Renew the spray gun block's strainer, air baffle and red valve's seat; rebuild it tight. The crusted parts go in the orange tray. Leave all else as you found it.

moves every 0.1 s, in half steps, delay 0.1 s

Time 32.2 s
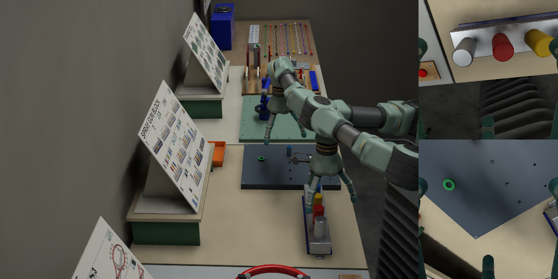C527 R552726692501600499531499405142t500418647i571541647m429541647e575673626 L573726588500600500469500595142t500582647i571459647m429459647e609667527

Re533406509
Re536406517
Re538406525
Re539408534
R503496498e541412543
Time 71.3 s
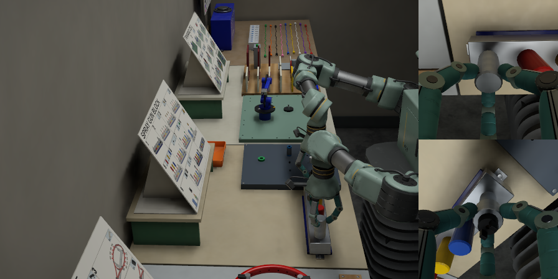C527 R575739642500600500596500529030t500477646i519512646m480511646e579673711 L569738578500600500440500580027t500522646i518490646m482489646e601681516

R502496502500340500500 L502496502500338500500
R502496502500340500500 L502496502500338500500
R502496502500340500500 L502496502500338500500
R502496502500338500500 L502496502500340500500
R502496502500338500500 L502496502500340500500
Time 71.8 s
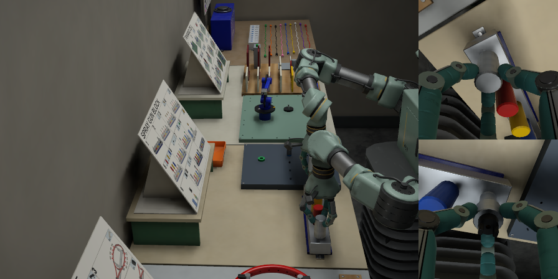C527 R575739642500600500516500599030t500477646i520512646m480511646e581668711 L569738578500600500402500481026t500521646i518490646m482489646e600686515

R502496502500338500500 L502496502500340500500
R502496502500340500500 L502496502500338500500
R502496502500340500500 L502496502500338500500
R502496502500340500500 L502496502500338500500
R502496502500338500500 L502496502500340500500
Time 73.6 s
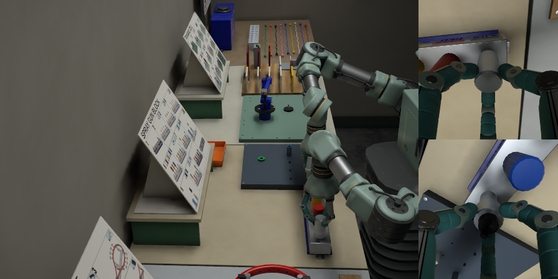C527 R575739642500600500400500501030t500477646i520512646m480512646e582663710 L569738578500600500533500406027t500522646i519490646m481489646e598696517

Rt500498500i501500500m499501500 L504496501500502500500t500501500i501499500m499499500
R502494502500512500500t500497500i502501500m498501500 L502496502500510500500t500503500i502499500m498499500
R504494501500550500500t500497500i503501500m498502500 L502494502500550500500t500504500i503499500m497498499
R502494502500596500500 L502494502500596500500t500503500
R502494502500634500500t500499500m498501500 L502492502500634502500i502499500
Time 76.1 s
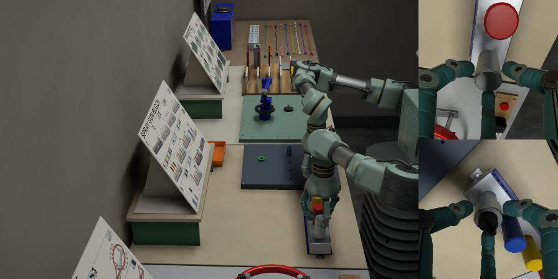C527 R575738642500600500506500400041t500471646i525514647m475514647e577681712 L569738578500600500592500540039t500528646i524486647m476486647e603673517

R502502502500562500500
hold
L502498502
hold
hold
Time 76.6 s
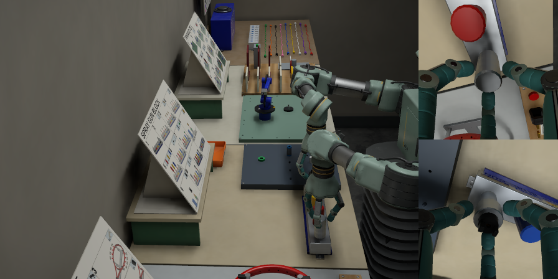C527 R575739642500600500479500402041t500471646i525514647m475514647e577683712 L569738578500600500599500514039t500528646i524486647m476486647e603673517

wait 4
Rt500504500i495497500m505497500 Lt500496500i495503500m505503500
hold
Rt500504500m505497500 Lt500496501i495503500m505503500
Rt500504501i495497500m501500500 Lt500496500i495503499m505503499
Rt500504500i500500499 Lt500495500i499500499m501500499
Rt500503498i494497497m507496497 Lt500496498i494503497m506503497
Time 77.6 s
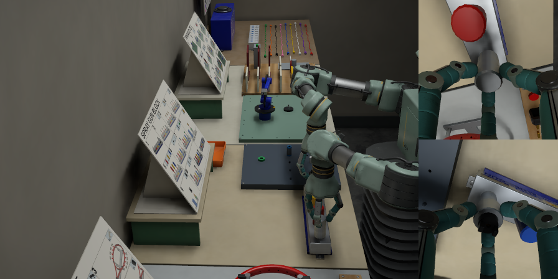C527 R575738642500600500479500402033t500476647i521512648m478512647e577683712 L569738578500600500599500514029t500523647i520489647m481489647e603673517

Rt500508495i487492493m515491493 Lt500491495i486508493m514508493
Rt500511495i484490492m518490491 Lt500485493i479512489m521512489
R504498501500474502500 L502496502500474500500t500484493i479512488m521512488
R504496501500426502500i484491493 L502496502500426500500
R504496501500380500500 L502496502500382502500
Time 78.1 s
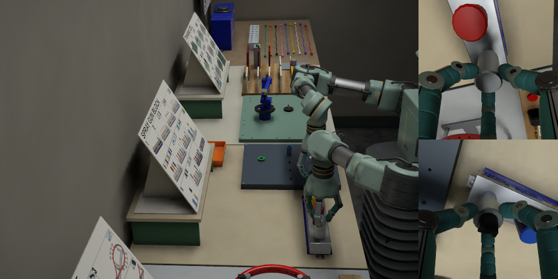C527 R575739642500600500491500400030t500477646i519511646m480511646e577682712 L569738578500600500597500526026t500521646i519490646m482490646e603673517

R502496502500352500500t500511495i484491492m518491491 L502496502500354502500
R502496502500342500500t500512495 L502494502500344502500i479511489m520512489
R503496504500340500500t500514494i482490491m520490490 L502494502500340500500
R502496502500340500500t500515493i480488489m522489488 L502494502500338500500
R502496502500340500500 L502496502500338500500
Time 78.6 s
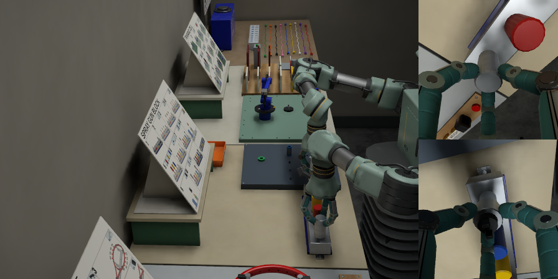C527 R575739642500600500582500443029t500477646i519511646m480511646e578676712 L569738578500600500525500597026t500521646i519490646m482490646e602677516

R502496502500340500500 L502494502500338500500
R502496502500338500500m522489489 L502496502500340500500e494516501
R502496502500338500500 L502494502500340500500
R502496502500338500500 L502494502500340500500
R502496502500340500500 L502494502500338500500
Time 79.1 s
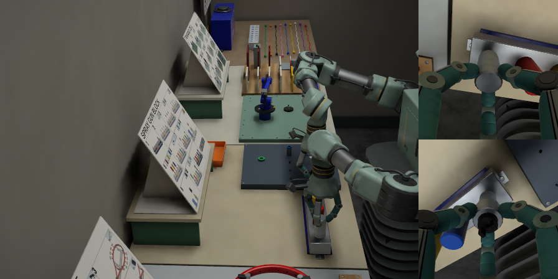C527 R575739642500600500587500550029t500477646i519511646m480511646e580671711 L569738578500600500424500565026t500522646i518490646m482490646e601681516

R504496501500340500500 L502494502500338502500
R504496501500340502500 L502494502500338500500
R504496501500338500500 L502494502500338500500
R504496501500338500500 L502494502500340500500
R502496502500338500500 L502494502500340500500
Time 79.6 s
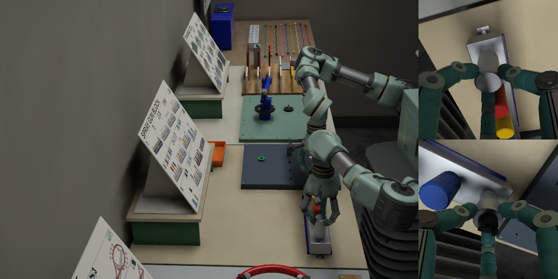C527 R575738642500600500493500600029t500477646i520511646m481511646e581666710 L569738578500600500409500460026t500521646i518490646m482489647e600687515

R504496501500340500500 L502494502500340500500
R504496501500340500500 L502494502500338500500
R504496501500340500500 L502494502500338500500
R504496501500338500500 L502494502500338500500
R502496502500366500500 L504496501500366500500
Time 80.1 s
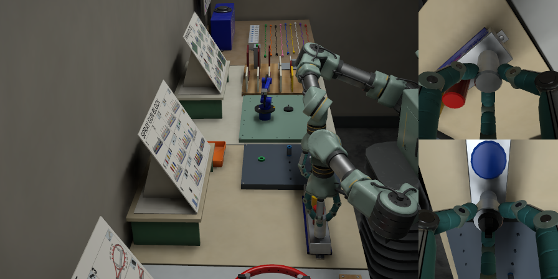C527 R575738642500600500407500538029t500477646i520511646m481511647e582663710 L569737578500600500497500400026t500521646i518490646m482490646e599693516

R502496502500412500500 L504498501500414500500
hold
hold
Ri479490489m520488489
hold
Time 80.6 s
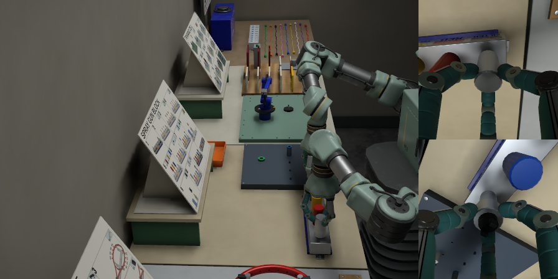C527 R575738642500600500400500500029t500477646i520511646m481511647e583662710 L569737578500600500534500406026t500521646i518490646m482490646e598695516

R502496502 L502494502
R502482502 L502478502
R504468501 L502456502
R504456501 L502438502
R503452504 L502430502i479510488
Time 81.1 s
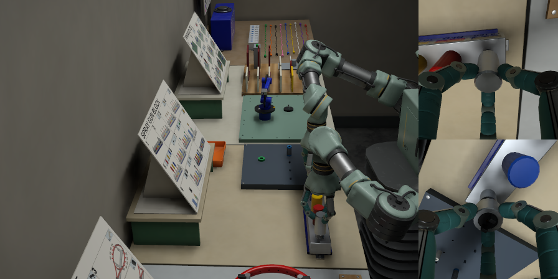C527 R575735642500600500400500501029t500477646i519511646m480511647e584660710 L569733578500600500533500406026t500521646i518490646m482490646e598692517

R502448502500502500500 L504432497500502500500
R500448500500508500500 L505440489500506500500
R490454489500522500500 L511452462500518500500
R480464474500538500500 L517464433500532500500
R466482456500562500500 L524474406498548500500
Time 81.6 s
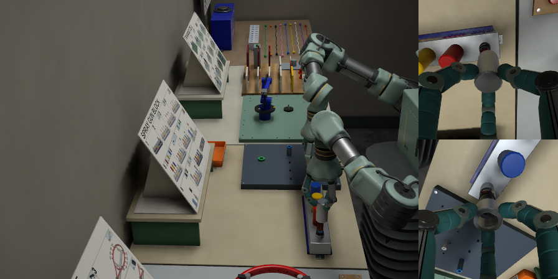C527 R573725640500600500401500510029t500477646i519511646m480511647e586655709 L570721573500600500526500403026t500521646i518489646m482490646e602684514

R458496443500580500500 L526482392498560500500
R453512438500596500500 L527488385498568500500
R452522442500604500500 L527490385500572500500
R454528446500608502500 L527490387500574498500
R457530449498610502500 L530490389498574498500
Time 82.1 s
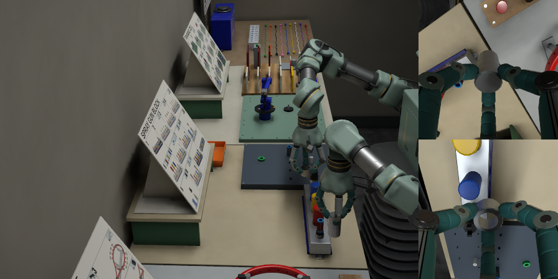C527 R564728628501600501426500567029t500477646i519511646m480511647e582658696 L575719550500600500481500402026t500521646i518489646m482490646e621681501

R461534453498612502500 L528490391498568500500
R464534454498614502500 L527492398498558500500i480512489m521511488
R466538456498614502500 L521492414500544500500
R466540456500614502500 L518492437500530500500
R466544458500612500500 L511492462
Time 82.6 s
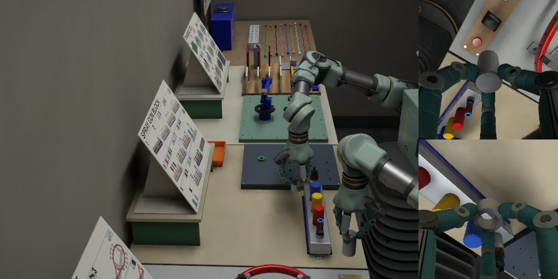C527 R556735618500600500496500600029t500477646i519511646m480511647e579665685 L579718530500600501446501416026t500521646i518490646m482490646e635682494

R466548458498612500500 L506494483498508500500
R466552460498610500500
R469558462498610502500
R473566467500604502500 L503496504
R478572471500598502500
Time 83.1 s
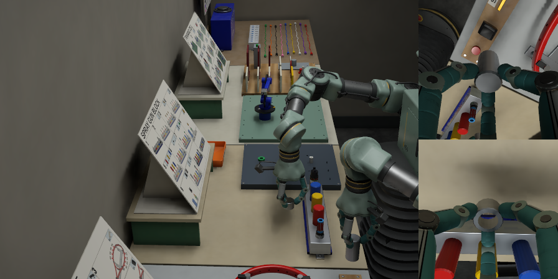C527 R549747610500600500567500575029t500477646i519511646m480511647e576675674 L580718528500600500443500418026t500521646i518490646m482490646e637682494

R485572480500578502500
R490564489498558502500
R497550496498534500500
R500534500
R502520502
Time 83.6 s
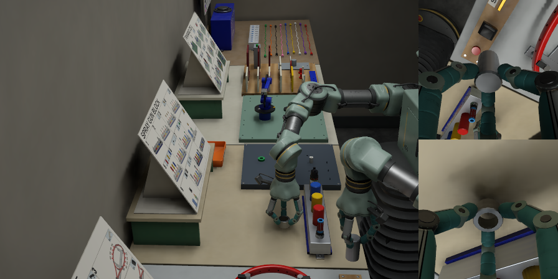C527 R547759607500600500590500543029t500477646i519511646m480511647e575685670 L580718528500600500443500418026t500521646i518490646m482490646e637682494

hold
R502502502500500502500
hold
hold
hold
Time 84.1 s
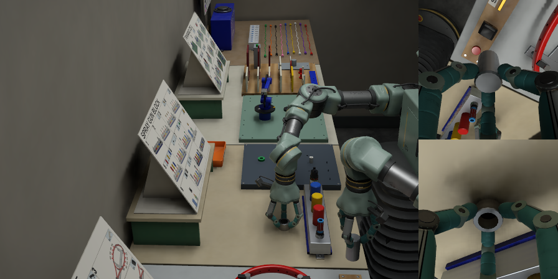C527 R546760607499600500591501542031t500477646i520512646m480512647e575686670 L580718528500600500443500418026t500521646i518490646m482490646e637682494

Rt500508497i489495495m511494495
Rt500499500i499500500m501500500
Rt500498500i501501500m499501500
Rt500497500i502501500m498501500
Rt500497500i503502500m497501500
hold
Rt500499500i503501500m497502500
Rt500499500i502501500
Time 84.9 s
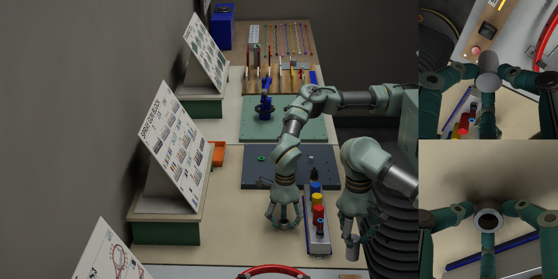C527 R546761607499600500591500542039t500473646i524514647m476513647e575686670 L580718528500600500443500418026t500521646i518490646m482490646e637682494

hold
Rt500499501
R502484502
R504466501500502500500
R509440495500506500500
R520420481500514500500
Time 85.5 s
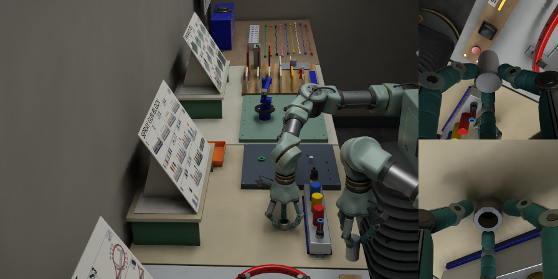C527 R547758607499600500591500542042t500472647i525514647m475514647e575683670 L580718528500600500443500418026t500521646i518490646m482490646e637682494

R533408463500524500500t500499500
R545406446500532500500
R556410434500538500500
R563416427500542500500
R566426423500542500500 Li479510489
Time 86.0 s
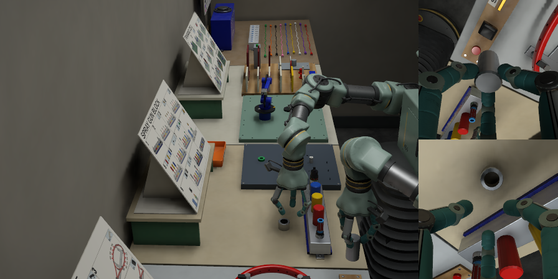C527 R554741598499600500597501524042t500471647i525514647m475514647e580672662 L580718528500600500443500418026t500521646i518490646m482490646e637682494

R568436420498542500500
R566454423498538498500
R559476430498532500500
R547502445500524500500
R533528463500516500500
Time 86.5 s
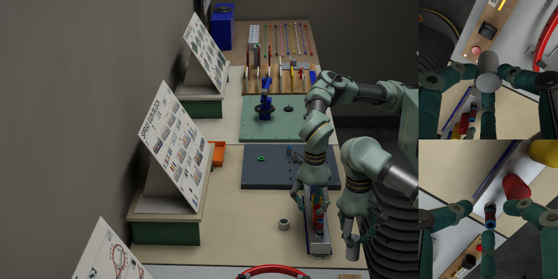C527 R566731582500600500600500497042t500471647i525514647m475514647e587668649 L580718528500600500443500418026t500521646i518489646m482490646e636682494

R520544481500510500500
R509552493
R506544499
hold
hold
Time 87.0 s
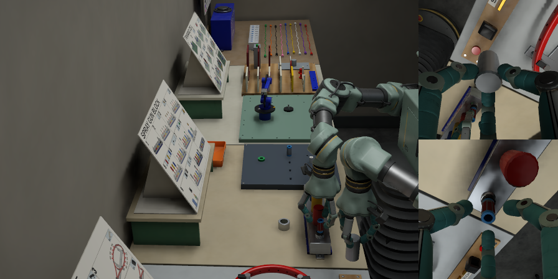C527 R569740578500600500600500492042t500471647i525514647m475514647e586674646 L580718528500600500443500418026t500521646i518489646m482490646e636682494

hold
hold
hold
Rt500505500i496498500m504498500
Rt500506500i495498500m505497500
Rt500506500i495498500m505497500
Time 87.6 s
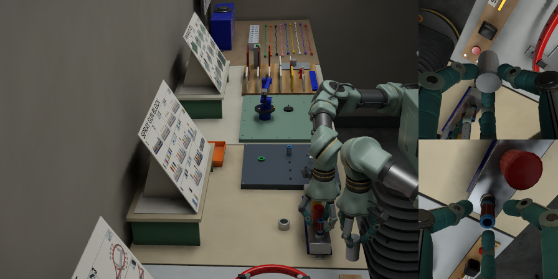C527 R569740578500600500600500492038t500473647i523513647m477514647e586674647 L580718528500600500443500418026t500521646i518489646m482490646e636682494

Rt500506500i495497500m505497500
Rt500506500i496497500m505497500
Rt500506500i496497500m505497500
Rt500506500i495497500m505497500
Rt500506500i495497500m505497500
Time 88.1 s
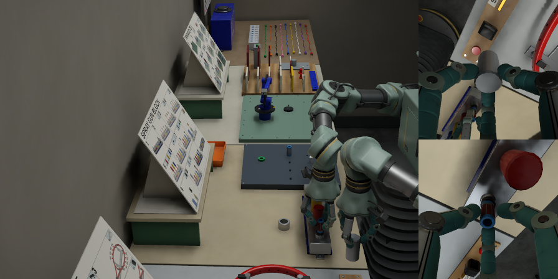C527 R569740578500600500600500492021t500483647i517510647m484509647e586674647 L580718528500600500443500418026t500521646i518489646m482490646e636682494

Rt500503500i495497500m505497500
Rt500500499i495497499m505497499
Rt500504498i496498498m504498498
Rt500508496i493496495m508496495
Rt500511495i489494493m511494493
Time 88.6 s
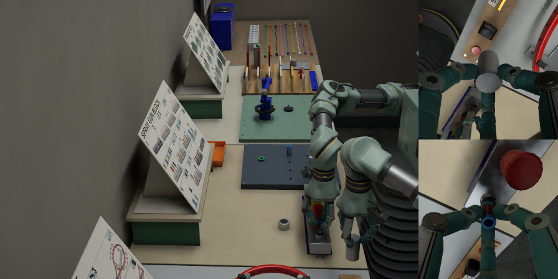C527 R569740578500600500600500492014t500485647i513507647m487507647e586674647 L580718528500600500443500418026t500521646i518489646m482490646e636682494

Rm512493493
R503496504 Li480512489
R503484504m511494494
R503468504
R501452506
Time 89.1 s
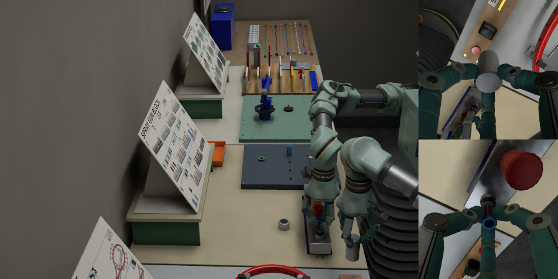C527 R569740578500600500600500492012t500486646i513507646m488507647e586673647 L580718528500600500443500418026t500521646i518490646m482490646e636682494

R498446512
R487444536500500502500
R472450564
R453460603501500504500
R437474633501500506500
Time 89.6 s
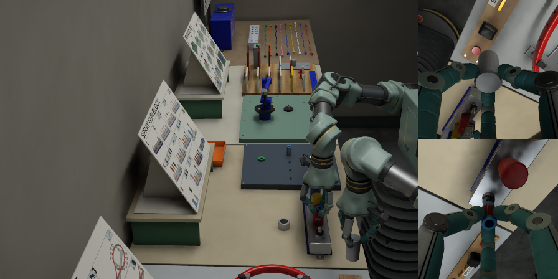C527 R566730584499600500600501492012t500486646i513507646m488507647e585666654 L580718528500600500443500418026t500521646i518490646m482490646e636682494

R428486653501500508500
R425498661503500508500e470496635
R425506661503500510500
R427512661503500510500
R426514659504500512500
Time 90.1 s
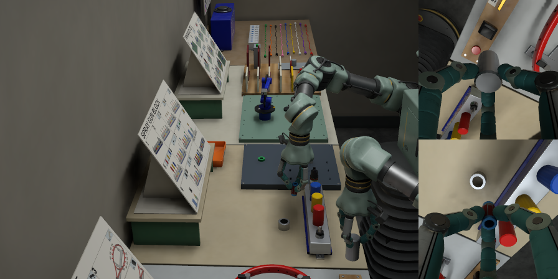C527 R551729614493600501599507492012t500486646i513507646m488507647e579664682 L580718528500600500443500418026t500521646i518490646m482490646e637682494

R426516659504500512500
R426520659504500512500
R424522659504500512500
R426524659504502512500
R426524659504502512500
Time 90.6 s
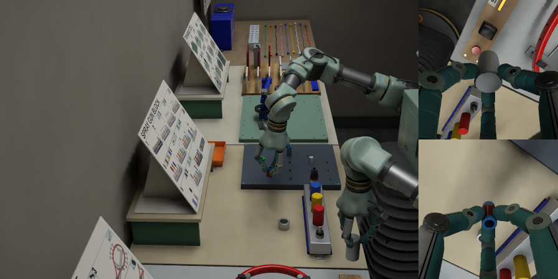C527 R535733646485599503599515492012t500486646i513507646m488507647e580666706 L580718528500600500443500418026t500521646i518490646m482490646e637682494

R426524657504500512500
R426524657504500514500
R426526657504500514500
R424526659504500514500 Lt500484492i479510489m521511489
R424526659504500512500
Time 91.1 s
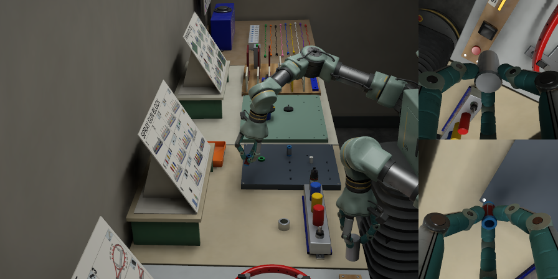C527 R519738677477597505597523492012t500486646i513507646m488507647e584672724 L580718528500600500443500418026t500521646i518490646m482490646e637683494

R424526659504500512500
R424526659503500510500
R426526659503500510500
R428524655503500510500t500509496i490493494m511493494
R432522644503500510500
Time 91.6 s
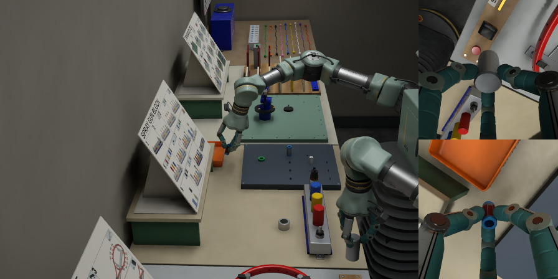C527 R503744709471595507595529493012t500486646i513507646m488507647e586681732 L580718528500600500443500418026t500521646i518489646m482489647e637683494

R443516621
R458512594
R470506564501500504500
R481504543
R491500525
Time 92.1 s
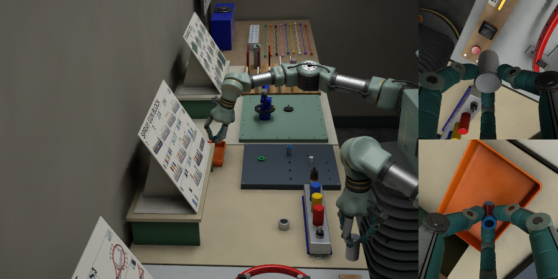C527 R492747731468594508594533493012t500486646i513507646m488507647e582688728 L580718528500600500443500418026t500521646i518489646m482489647e637683494

hold
R503498506502502502500
hold
hold
hold
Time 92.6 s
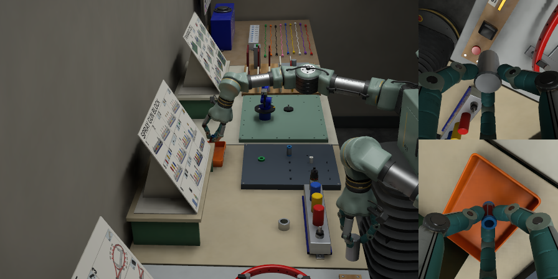C527 R491748733467594509594534493012t500486646i513507646m488507647e582689727 L580718528500600500443500418026t500521646i518489646m482489647e637683494

hold
hold
hold
R508496499
hold
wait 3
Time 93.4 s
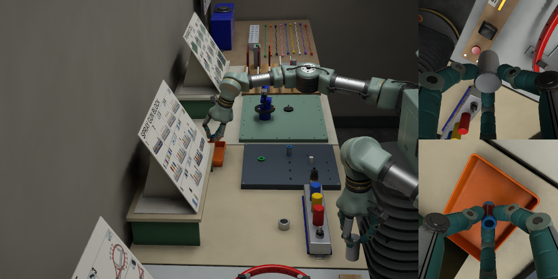C527 R492747733467594509594534492012t500486646i513507646m488507647e582688728 L580718528500600500443500418026t500521646i518489646m482489647e637683494

R504512499498500498500
R504526499
R504538499497500496500
R504540499
R504536499 Lt500486494i480512489m522511488
R504528499
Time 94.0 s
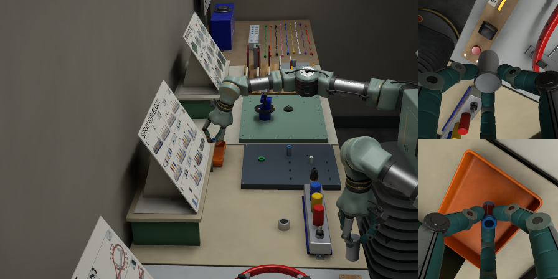C527 R492754732469595508594532492012t500486646i513507646m488507647e581692726 L580718528500600500443500418026t500521646i518489646m482489647e637683494

R504516501
hold
hold
hold
Rt500505498i495496497m506497497
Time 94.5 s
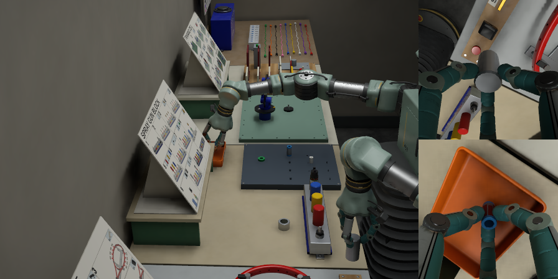C527 R491757733469595508594532492012t500486646i513507646m488507647e581694726 L580718528500600500443500418026t500521646i519490646m482489647e637683494

Rt500501500i499500500m501500500
Rt500499500i501501500m499501500
Rt500497500i502501500m497501500
Rt500496499i503502499m497502499
Rt500492500i507504500m493504500
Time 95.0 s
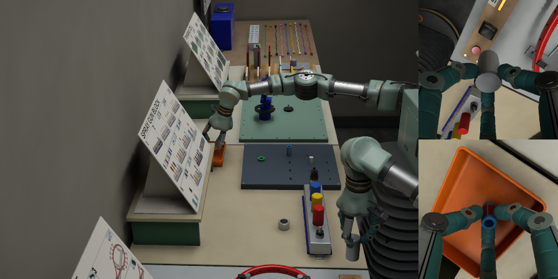C527 R491757733469595508594532492018t500483647i515508646m485508647e581694726 L580718528500600500443500418026t500521646i519490646m482489647e637683494

Ri505503500
Rt500496500
hold
hold
Lt500485493i479510489m521512488
hold
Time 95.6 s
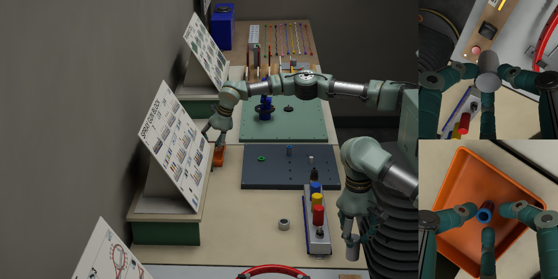C527 R491757732469595508594532492031t500477647i520511646m479512647e581694726 L580718528500600500443500418026t500521646i519490646m482489647e637683494

R506488499
R506470499
R512456498
R524454497
R549462489499500496500
